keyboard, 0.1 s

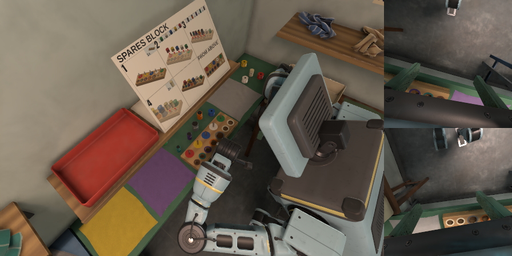R 286 791 495, 0 100 0, -57 1 -82, 110. L 90 859 319, 0 100 0, -57 0 -82, 110. Base. Camera 969, -5 84 54, 100 6 0

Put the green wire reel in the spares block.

B 20 0 0.0
